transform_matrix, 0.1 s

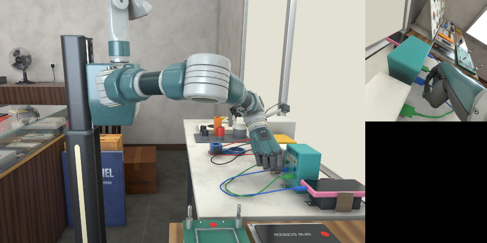R 544 -256 34, 21 0 -98, -2 -100 0, 0, tips 14 40 105, 19 51 107, 7 45 63, -10 43 55, -22 42 51. Base. Camera 230 -970 358, 5 97 -22, 100 -5 1
matrix: 0.977 -0.024 0.211 0.544 -0.024 -1.000 -0.005 -0.256 0.211 0.000 -0.977 0.034; gripper: 0.000; thumb: 0.014 0.040 0.105; index: 0.019 0.051 0.107; middle: 0.007 0.045 0.063; ring: -0.010 0.043 0.055; little: -0.022 0.042 0.051
base: 0.000 0.000 0.000

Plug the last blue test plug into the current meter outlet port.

matrix: 0.978 -0.022 0.207 0.543 -0.021 -1.000 -0.004 -0.255 0.207 0.000 -0.978 0.035; thumb: 0.020 0.055 0.096; index: 0.023 0.036 0.097; ring: -0.011 0.044 0.055; little: -0.021 0.042 0.051
